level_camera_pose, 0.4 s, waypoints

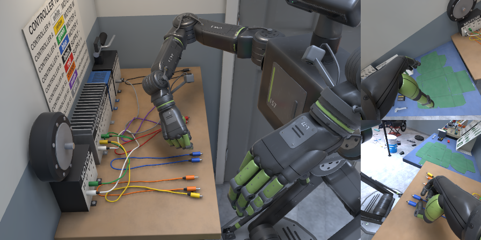R 16 719 774, 42 91 4, 11 -1 -99, 8, tips 17 30 106, 18 63 108, 6 43 74, -10 40 66, -21 39 59. L 128 402 332, 0 100 0, 96 0 26, 96, tips 15 12 123, 21 -106 124, 4 -106 125, -13 -107 122, -28 -104 102. Base. Camera 1634, -1 63 78, 100 2 0
R504680444542591504511499401008t500500500i500500500m500500500r500500500l500500500 L532601333500600500596500526096t500500500i500500500m500500500r500500500l500500500 B500500500

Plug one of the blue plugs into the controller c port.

R502683443542591505512500401004t501502499i501497499m500500499
